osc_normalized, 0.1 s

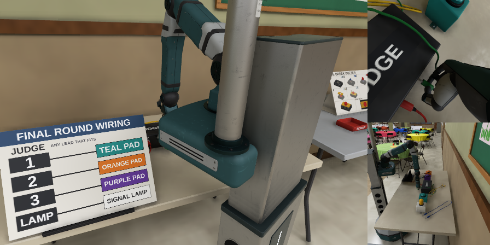R 443 -72 34, 28 53 -80, -39 -70 -60, 1, tips 16 35 106, 18 57 109, 7 45 62. Base. Camera -287 526 583, 64 -65 -41, -70 -71 4

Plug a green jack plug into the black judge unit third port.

[0.014, -0.005, 0.000, 0.000, 0.000, 0.000, 1.00, 0.002, 0.013, -0.010, 0.002, -0.009, -0.009, 0.000, 0.000, 0.000, 0.000, 0.000, 0.000]
